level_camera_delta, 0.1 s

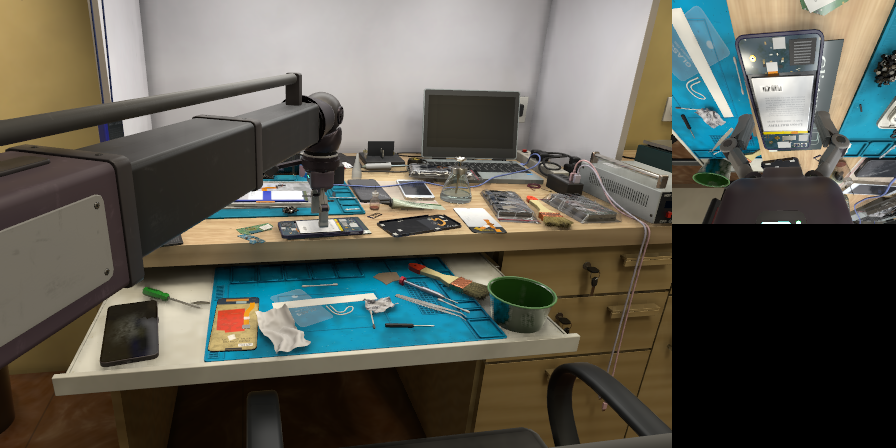R -22 324 869, 0 100 0, -22 0 98, 65. Camera 429, 1 36 93, 100 -3 0

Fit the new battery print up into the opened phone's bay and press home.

R500499500
